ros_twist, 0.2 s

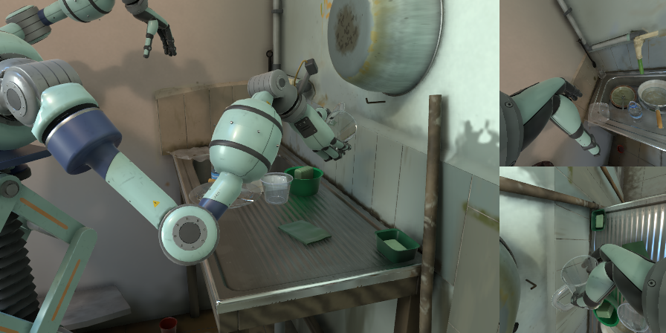R 495 -600 230, 98 -7 -19, -19 -53 -82, 62, tips 15 13 124, 20 93 127, 4 88 125, -12 89 122. L 594 -5 387, 0 0 -100, -100 0 0, 96, tips 15 12 123, 21 -106 124, 4 -106 125, -13 -107 122. Camera -360 -877 445, 81 48 -32, 50 -86 -2

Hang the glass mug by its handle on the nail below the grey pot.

right_twist: {linear: {x: 0.080, y: -0.075, z: 0.016}, angular: {x: 0.05, y: -0.09, z: 0.05}}
right_gripper: {position: 0.047}
right_thumb: {thumb_x: 0.000, thumb_y: 0.000, thumb_z: 0.000}
right_index: {index_x: 0.000, index_y: 0.000, index_z: 0.000}
right_middle: {middle_x: 0.000, middle_y: 0.000, middle_z: 0.000}
right_ring: {ring_x: 0.000, ring_y: 0.000, ring_z: 0.000}
left_twist: {linear: {x: 0.000, y: 0.000, z: 0.000}, angular: {x: 0.00, y: 0.00, z: 0.00}}
left_gripper: {position: 0.096}
left_thumb: {thumb_x: 0.000, thumb_y: 0.000, thumb_z: 0.000}
left_index: {index_x: 0.000, index_y: 0.000, index_z: 0.000}
left_middle: {middle_x: 0.000, middle_y: 0.000, middle_z: 0.000}
left_ring: {ring_x: 0.000, ring_y: 0.000, ring_z: 0.000}
